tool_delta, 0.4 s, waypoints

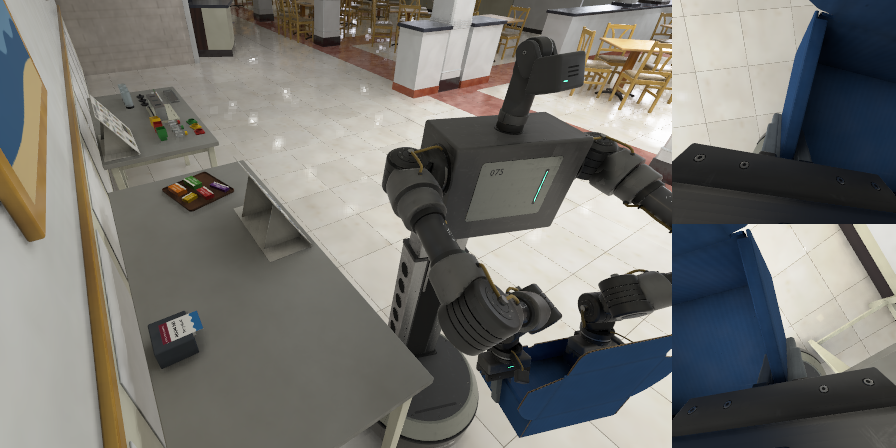R 423 859 428, 7 94 -33, -98 0 -20, 9. L 669 858 477, 7 94 -33, -98 0 -21, 9. Base. Camera 1764, 2 62 79, 100 -3 0

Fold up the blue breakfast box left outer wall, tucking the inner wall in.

R498496496500501500492 L497498497500500500492 B435495598
